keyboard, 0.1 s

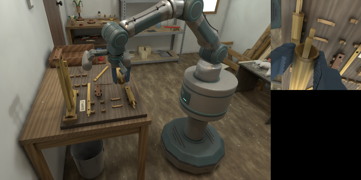R -81 434 720, -4 95 31, -98 2 -20, 37. Base. Camera 1356, 1 56 83, 100 -2 0

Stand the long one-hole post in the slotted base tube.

> x8 B 4 18 0.0
